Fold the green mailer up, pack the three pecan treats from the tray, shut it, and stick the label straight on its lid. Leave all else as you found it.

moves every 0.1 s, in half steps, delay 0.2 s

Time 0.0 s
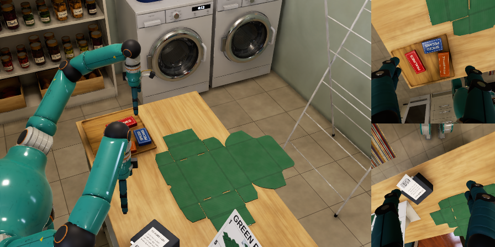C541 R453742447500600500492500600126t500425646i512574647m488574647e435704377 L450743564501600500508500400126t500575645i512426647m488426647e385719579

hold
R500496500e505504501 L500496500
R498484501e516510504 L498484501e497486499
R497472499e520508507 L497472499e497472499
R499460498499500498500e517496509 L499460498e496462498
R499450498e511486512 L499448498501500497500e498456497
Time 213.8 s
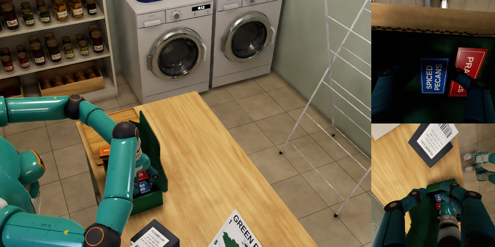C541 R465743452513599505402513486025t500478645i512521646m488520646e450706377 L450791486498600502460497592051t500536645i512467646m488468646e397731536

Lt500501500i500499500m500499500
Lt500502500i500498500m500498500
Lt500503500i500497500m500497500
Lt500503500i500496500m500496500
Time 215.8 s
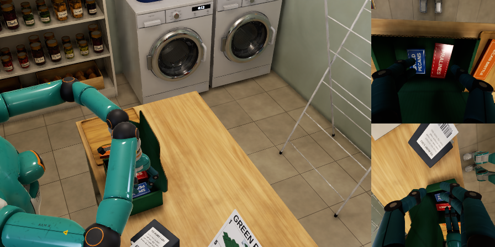C541 R465743452512599505402513486025t500478645i512521646m488520646e450706377 L442770501499600502463497593070t500545646i512457647m488457647e391720549

L442498600498504501500
L442498600498506501500
L446500598500506500500
L459506593500504500500
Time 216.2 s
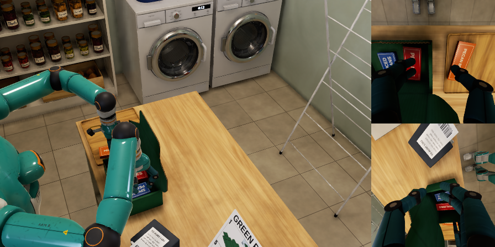C541 R465743452513599505402513486025t500478645i512521646m488520646e450706377 L429769523500600500466500594070t500545646i512457647m488457647e374720569

L475514581e440492532
L502526556500502500500e473500513
L523530528
L521520509
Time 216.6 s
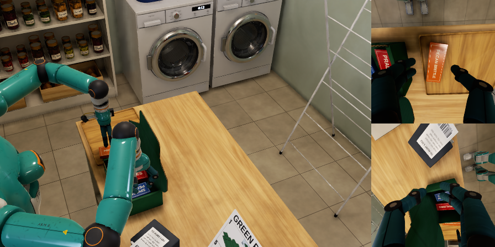C541 R465743452513599505402513486025t500478645i512521646m488520646e450706377 L422772543501600500469500595070t500545646i512457647m488457647e356719580

L508506502
hold
hold
L505514504500504500500
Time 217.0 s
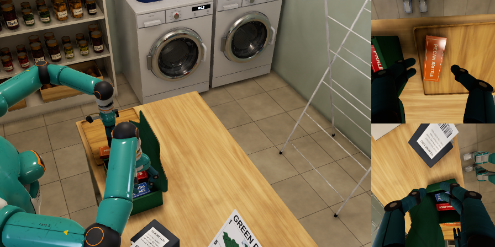C541 R465743452513599505402513486025t500478645i512521646m488520646e450706377 L424775544501600500469500595070t500545646i512457647m488457647e358720579

L512528509500506500500
L513546511500508500500
L514554513500510500500
L508550507
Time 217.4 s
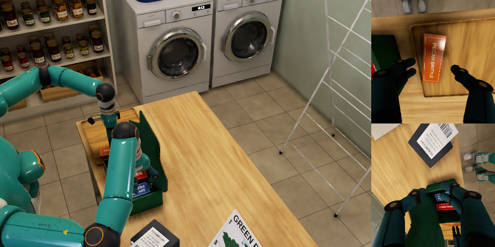C541 R465743452513599505402513486025t500478645i512521646m488520646e450706377 L426779545500600500472500596070t500545646i512457647m488457647e358722579

L504538502
L501530502
L499528503t500497500i500504500m500504500
L497520506t500496500
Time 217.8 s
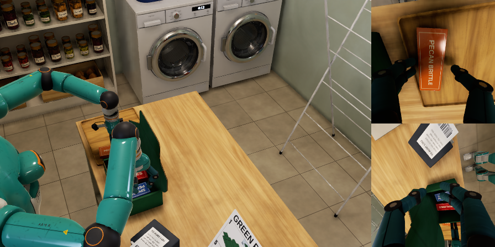C541 R465743452513599505402513486025t500478645i512521646m488520646e450706377 L427790547500600500475500597070t500545646i512457647m488457647e359728577

L497512511t500492500i500507500m500507500
L497506511t500489500i500512500m500512500
Lt500488499i500512500m500512500
L500502500t500488499i500512500m500512500
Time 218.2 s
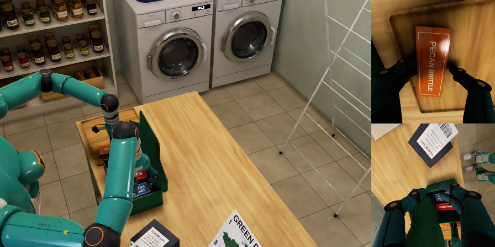C541 R465743452513599505402513486025t500478645i512521646m488520646e450706377 L427793548500600500476500597060t500539646i512462647m488462647e358729578

Lt500495498i500502499m500502499
Lt500486497i500508498m500508498
Lt500478494i500514496m500514496
Lt500476493i500517496m500517496
L500500500i500518496m500518496
L500490500
L500474500
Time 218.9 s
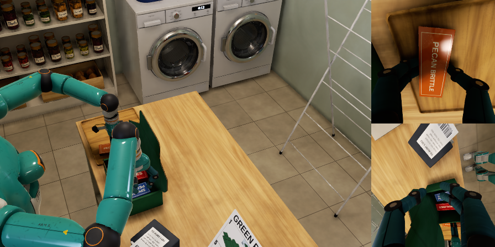C541 R465743452513599505402513486025t500478645i512521646m488520646e450706377 L427793549500600500476500597050t500534645i512467646m488467646e358729578

L500450500
L500436500
L500454500
hold
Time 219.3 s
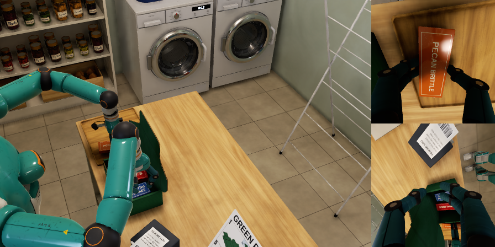C541 R465743452513599505402513486025t500478645i512521646m488520646e450706377 L427787549500600500475500597050t500534645i512467646m488467646e358727578

hold
hold
L490478494t500473492i500521495m500521495
L477454488500502500500t500465487i500528492m500528492
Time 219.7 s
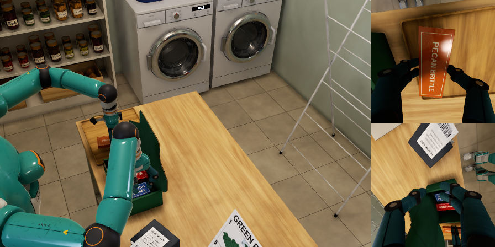C541 R465743452513599505402513486025t500478645i512521646m488520646e450706377 L427782549500600500475500597050t500534645i512467646m488467646e358724579

L466436478500506500500t500463486i500529491m500529492
L467432463500516500500m500529491e494462506
L490452439500538500500t500463485i500529491e525474491
L516482415499558503500
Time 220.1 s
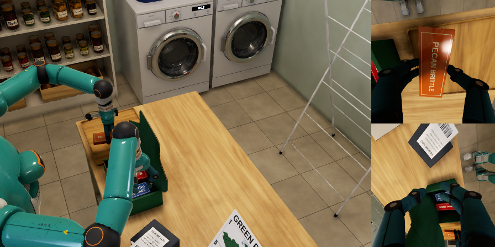C541 R465743452513599505402513486025t500478645i512521646m488520646e450706377 L422773546500600500477500597049t500534645i512468646m488467646e355720580

L533496400499568503500
L540498396498572501500
L541500398499574498500
L541500403499572498500
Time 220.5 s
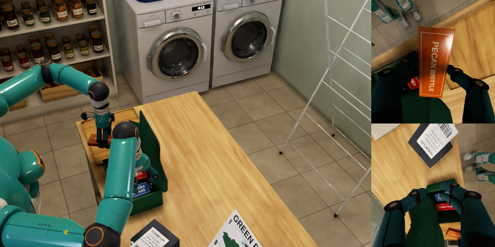C541 R465743452513599505402513486025t500478645i512521646m488520646e450706377 L424767529500600500516500599049t500533645i512467646m488467646e366718575

L550500411500572500500
L564500422500572500500
L575508441499568498500
L574520460497560499500
